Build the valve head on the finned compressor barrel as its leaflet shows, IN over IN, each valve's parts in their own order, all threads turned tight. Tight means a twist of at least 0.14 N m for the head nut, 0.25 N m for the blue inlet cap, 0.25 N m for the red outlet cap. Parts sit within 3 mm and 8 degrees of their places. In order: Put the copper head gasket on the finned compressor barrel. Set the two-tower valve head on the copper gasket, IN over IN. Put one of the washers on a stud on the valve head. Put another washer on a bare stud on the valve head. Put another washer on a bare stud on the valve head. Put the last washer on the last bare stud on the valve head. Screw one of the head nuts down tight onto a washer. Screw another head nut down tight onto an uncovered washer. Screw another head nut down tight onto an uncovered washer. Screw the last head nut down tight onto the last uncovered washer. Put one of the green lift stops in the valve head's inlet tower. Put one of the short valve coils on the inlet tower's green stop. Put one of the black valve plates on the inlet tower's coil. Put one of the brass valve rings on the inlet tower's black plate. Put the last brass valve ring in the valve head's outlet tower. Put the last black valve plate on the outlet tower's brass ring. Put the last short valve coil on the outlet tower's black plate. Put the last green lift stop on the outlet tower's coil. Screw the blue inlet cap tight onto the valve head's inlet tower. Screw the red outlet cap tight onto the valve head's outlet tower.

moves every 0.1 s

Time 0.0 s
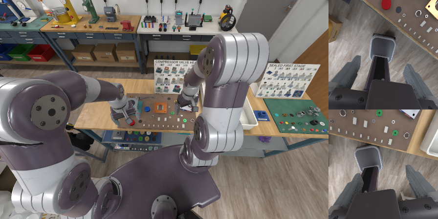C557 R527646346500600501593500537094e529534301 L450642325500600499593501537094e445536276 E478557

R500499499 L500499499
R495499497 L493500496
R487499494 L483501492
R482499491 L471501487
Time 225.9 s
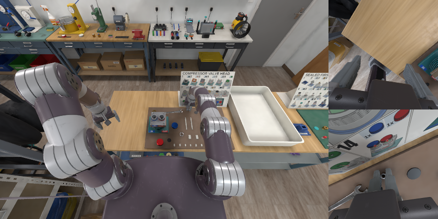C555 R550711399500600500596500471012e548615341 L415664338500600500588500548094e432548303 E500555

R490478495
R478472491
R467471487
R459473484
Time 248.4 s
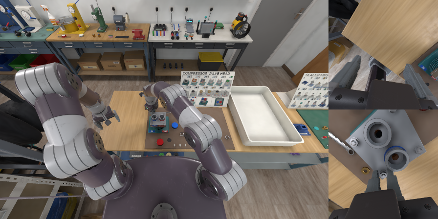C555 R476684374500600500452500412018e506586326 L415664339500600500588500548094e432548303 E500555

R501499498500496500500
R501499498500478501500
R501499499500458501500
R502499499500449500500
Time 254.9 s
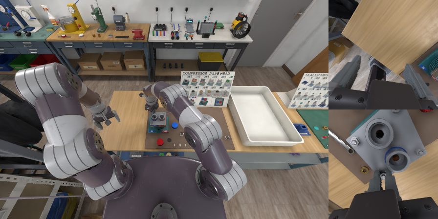C555 R476685374499600500454500411012e507586326 L415664339500600500588500548094e432548303 E500555

hold
hold
R501499499500500500510
R501499499500500500506
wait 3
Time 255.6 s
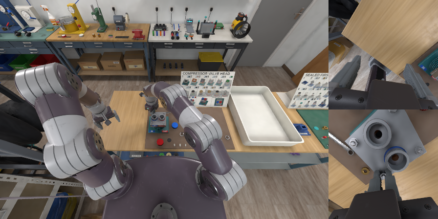C555 R476685374500600500452500412019e507586326 L415664339500600500588500548094e432548303 E500555

hold
R501499499500488500500
R501499499500467500500
R501499498500452500500
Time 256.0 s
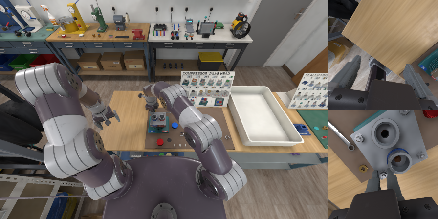C555 R476685374500600500474500403018e507587326 L415664339500600500588500548094e432548303 E500555

R501499498500448501500
R501499499500448501500
R501499499500448501500
R501499499500448500500
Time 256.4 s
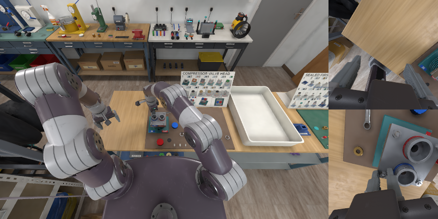C555 R476685374499600500552500414018e507586326 L415664339500600500588500548094e432548303 E500555

R501499499500447500500
R501499499500447501500
R502499498500448501500
R502499498500448500500
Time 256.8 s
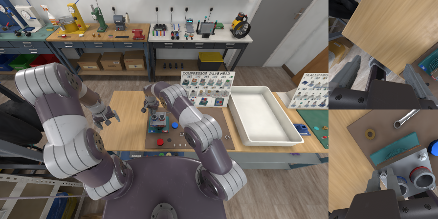C555 R476685373499600500598501478018e507586326 L415664339500600500588500548094e432548303 E500555

R501499499500448500500
R500499499500448501500
R501499499500448501500
R502499499500448500500
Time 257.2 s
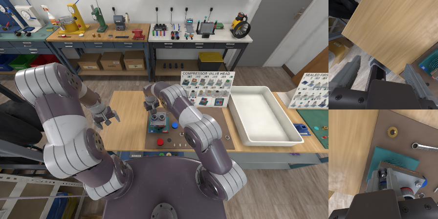C555 R476685373499600499583501555018e507587326 L415664339500600500588500548094e432548303 E500555

R501499499500448500500
R501499499500448500500
R501499499500447500500
R502499499500448500500
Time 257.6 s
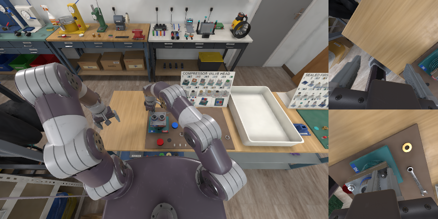C555 R476685374501600499517501599018e506587326 L415664339500600500588500548094e433548303 E500555

R502499498500449501500
R501498499500448501500
R501499499500448501500
R501499499500447501500
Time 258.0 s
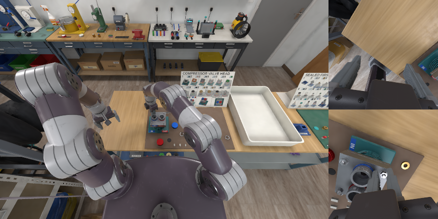C555 R476685374501600499450501587018e506587326 L415664339500600500588500548094e432548303 E500555

R501499499501448500500
R502499499500448500500
R502499499500448501500
R501499499500460501500
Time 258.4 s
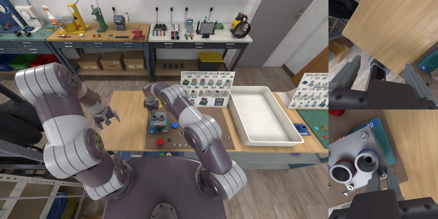C555 R476685374500600500401500514018e506587326 L415664339500600500588500548094e432548303 E500555

R501499499500481500500
hold
hold
hold
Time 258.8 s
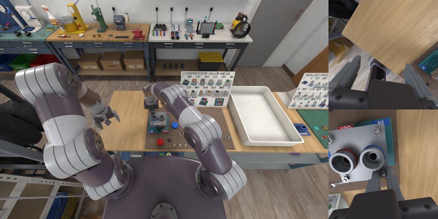C555 R476685374501600500400501497018e506587326 L415664339500600500588500548094e432548303 E500555

R501499498500500500489
hold
hold
hold
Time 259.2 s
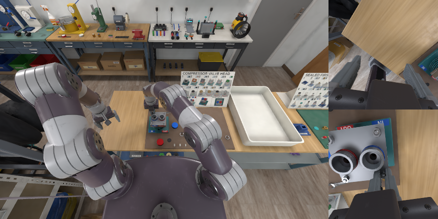C555 R476685374501600500400501497012e506587325 L415664339500600500588500548094e432548303 E500555

R501499499500512500500
R501499499500533500500
R501499499500547500500
R501499499500552500500
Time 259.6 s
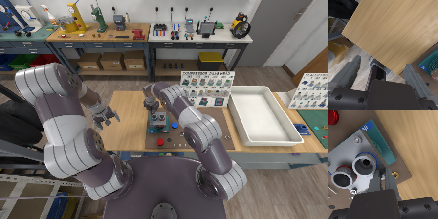C555 R476685374500600500408500539012e506587326 L415664339500600500588500548094e432548303 E500555

R501499499500552499500
R501499499500552499500
R501499499500551499500
R501499499500552499500
